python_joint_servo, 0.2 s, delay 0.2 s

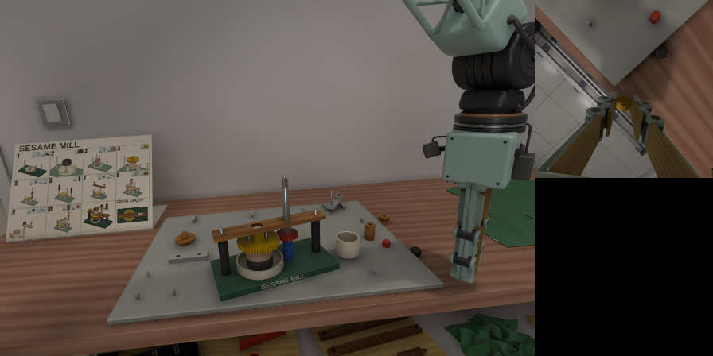R joints 75 56 73 0 50 -113, 285 -925 52, 0 -1 -100, 63 -78 0, 26. Torso joints 160. Base. Camera -128 -548 372, 95 -7 -30, -10 -99 -6
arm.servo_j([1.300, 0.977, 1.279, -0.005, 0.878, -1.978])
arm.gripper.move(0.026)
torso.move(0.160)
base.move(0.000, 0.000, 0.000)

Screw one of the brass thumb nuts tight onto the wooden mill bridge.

arm.servo_j([1.278, 0.850, 1.396, -0.002, 0.897, -2.185])
arm.gripper.move(0.022)
